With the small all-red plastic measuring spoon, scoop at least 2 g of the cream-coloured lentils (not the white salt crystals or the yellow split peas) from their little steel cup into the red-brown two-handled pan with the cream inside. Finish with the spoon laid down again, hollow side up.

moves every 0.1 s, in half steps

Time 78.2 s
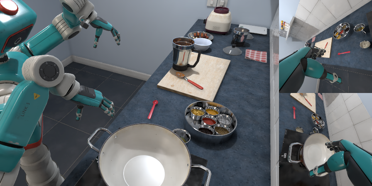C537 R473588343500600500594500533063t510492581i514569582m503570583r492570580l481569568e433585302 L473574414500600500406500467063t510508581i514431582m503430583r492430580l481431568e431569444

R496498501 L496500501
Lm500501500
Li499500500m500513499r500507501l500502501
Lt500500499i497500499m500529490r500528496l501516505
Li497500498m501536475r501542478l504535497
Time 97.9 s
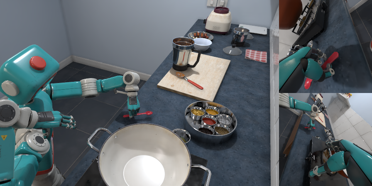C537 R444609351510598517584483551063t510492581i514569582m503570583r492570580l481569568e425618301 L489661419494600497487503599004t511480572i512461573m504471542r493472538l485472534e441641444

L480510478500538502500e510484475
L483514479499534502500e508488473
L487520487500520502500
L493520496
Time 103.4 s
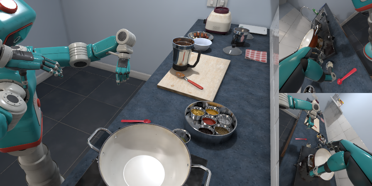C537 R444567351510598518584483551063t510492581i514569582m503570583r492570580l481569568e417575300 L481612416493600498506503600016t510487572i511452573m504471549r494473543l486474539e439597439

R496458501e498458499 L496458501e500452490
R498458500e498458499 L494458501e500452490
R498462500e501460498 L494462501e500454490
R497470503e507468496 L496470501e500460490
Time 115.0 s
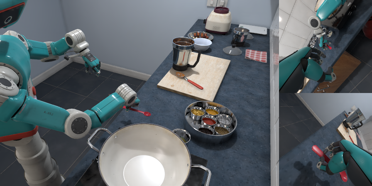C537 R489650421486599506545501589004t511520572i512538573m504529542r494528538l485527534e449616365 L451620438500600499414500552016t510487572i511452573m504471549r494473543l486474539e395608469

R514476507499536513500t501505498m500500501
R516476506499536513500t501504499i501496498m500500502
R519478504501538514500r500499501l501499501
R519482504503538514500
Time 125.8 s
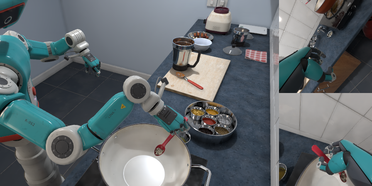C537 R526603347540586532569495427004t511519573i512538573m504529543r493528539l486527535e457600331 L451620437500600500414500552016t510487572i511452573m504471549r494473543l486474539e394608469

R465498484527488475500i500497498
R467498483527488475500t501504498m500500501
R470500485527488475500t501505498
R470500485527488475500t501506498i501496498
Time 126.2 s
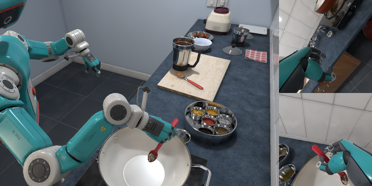C537 R520602344550569551574496433004t512520572i512538573m504529544r493528539l485527535e447607321 L451620437500600500414500552016t510487572i511452573m504471549r494473543l486474539e395608469

R472500484527488475500t501506497i501495497
R475498483527488477500t500507497i501494497m500500499r500500499l501500499
R477498483529490477500
R477498483529492477500m500500498
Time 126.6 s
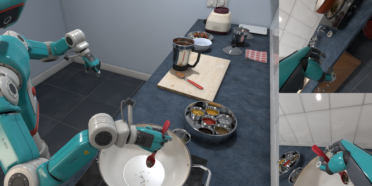C537 R515601341556547568579496438004t511520572i512538573m504529543r493528538l486527535e437613316 L451620437500600500414500552016t510487572i511452573m504471549r494473543l486474539e395608469

R477498481532492478500r500500499
R476498479532492478500
R478500478530492478500
R480500478528494479500
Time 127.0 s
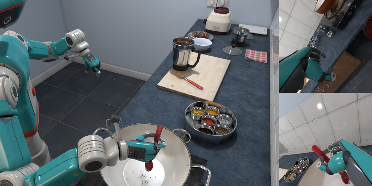C537 R511601337557525578581496442004t511520572i512538573m504529542r493528538l486527534e429618316 L451620437500600500414500552016t510487572i511452573m504471549r494473543l486474539e395608469

R486500485520496487500
hold
hold
hold
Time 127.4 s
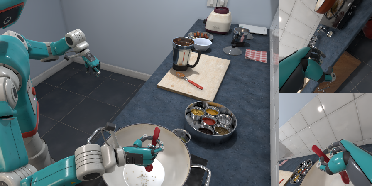C537 R510601335557515581582497443004t511520572i512538573m504529542r493528538l486527534e426619316 L451620437500600500414500552016t510487572i511452573m504471549r494473543l486474539e395608469

hold
hold
R497498503t501506497i501495497m500500501
R497498505
hold
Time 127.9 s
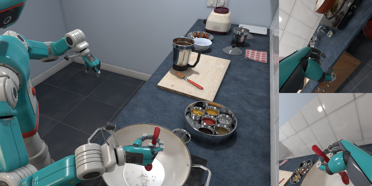C537 R510601336557515581582497443004t512520572i512538573m504529542r493528538l486527534e426619316 L451620437500600500414500552016t510487572i511452573m504471549r494473543l486474539e395608469

Rt500507497i501494497
Rm500501499
hold
R491494513501496498500l500500499
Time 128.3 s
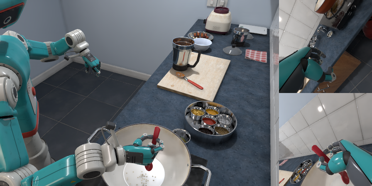C537 R510601336557515581582497443004t511520572i512539573m504530542r493528538l486527534e426619317 L451620437500600500414500552016t510487572i511452573m504471549r494473543l486474539e395608469

R481484533503484497500
R472474556505474497500r500501499
R466466574503470497500
R463462585500468498500
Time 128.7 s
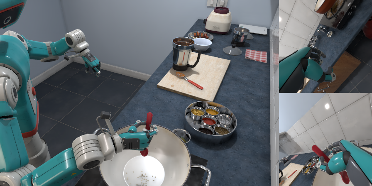C537 R505596347544511589590496456004t511520572i512539573m504530542r493529537l486527533e427619316 L451620437500600500414500552016t510487572i511452573m504471549r494473543l486474539e395608469

R460460590494466501500
R460464592490470502500
R459472596486476501500
R462488598490486500500
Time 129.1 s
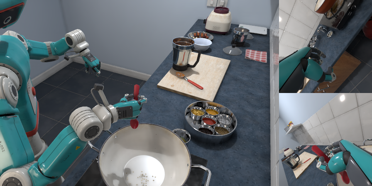C537 R497589367524518595597495476004t511520572i512539573m504530542r493529537l486527533e433616317 L451620437500600500414500552016t510487572i511452573m504471549r494473543l486474539e395608469

R464510597500496500500
R465530595510504500500
R467544592514510499500
R474554580514514497500
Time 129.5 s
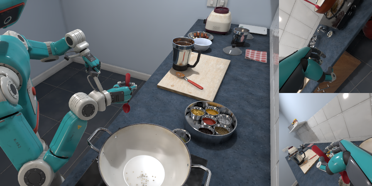C537 R490595387526514596597496475004t511520572i512539573m504530542r493529537l486527533e433626332 L451620437500600500414500552016t510487572i511452573m504471549r494473543l486474539e395608469

R486562563512520497500e443548588
R504560542506528499500e453530571
R526550523496532501500e482512554
R541538509491534504500e506500544
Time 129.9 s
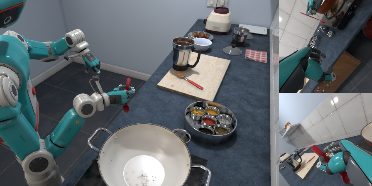C537 R492606397543510590590497457004t511520572i512539573m504530542r493529537l486527533e424633347 L451620438500600499414500552016t510487572i511452573m504471549r494473543l486474539e395608469

R550530502489536507500e524494540
R553526500487536507500e534490537
R555524499488536509500e541486533
R557524499488534509500e546480530
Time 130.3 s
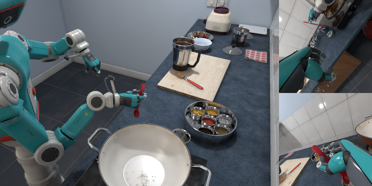C537 R502612398561518577579497438004t511520572i512539573m504530542r493529537l486527533e430631354 L451620437500600499414500552016t510487572i511452573m504471549r494473543l486474539e395608469

R557526499488534511500e550474529
R559530496488534511500e552470527
R558536494490534511500e554464526
R544546494494526508500e543468516
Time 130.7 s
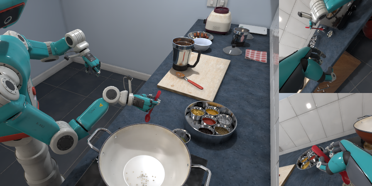C537 R517620397577531555559496419004t511520572i512539573m504530542r493529537l486527533e440626360 L451620438500600499414500552016t510487572i511452573m504471549r494473543l486474539e395608469

R523558492497516505500e525482502
R506558490500508500500e508496498
R496544491503502495500
R492530494
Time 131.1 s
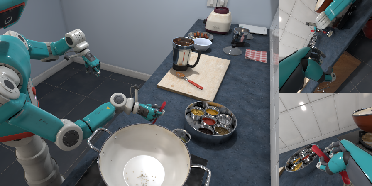C537 R520631396581531549553496415005t511520572i512539573m504530542r493529537l486527533e442624360 L451620437500600499414500552016t510487572i511452573m504471549r494473543l486474539e395608469

R495518497503500497500
hold
hold
R497498497
hold
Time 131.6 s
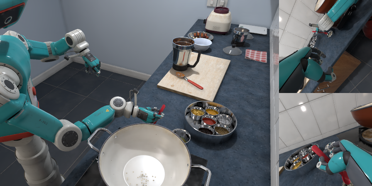C537 R520634396582529549553496415005t511520572i512539573m504530542r493529537l486527533e441625360 L451620438500600499414500552016t510487572i511452573m504471549r494473543l486474539e395608469

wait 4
R499498494
hold
hold
hold
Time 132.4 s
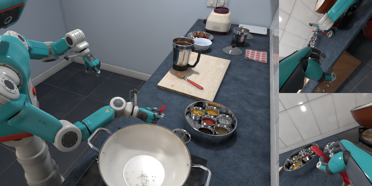C537 R520634395582529549553496415005t511520572i512539573m504530542r493529537l486527533e441625359 L451620437500600499414500552016t510487572i511452573m504471549r494473543l486474539e395608469

R499508494503502505500
R498518492506504509500
R496524493504504507500
R497524495501502504500
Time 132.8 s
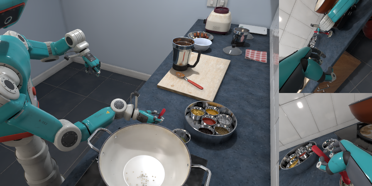C537 R520638395581532548551501414005t511520572i512539573m504530542r493529537l486527533e441625360 L451620438500600499414500552016t510487572i511452573m504471549r494473543l486474539e395608469

R497524495499500504500
R499522496497502505500
R499520494493504512500
R498518492487506522500
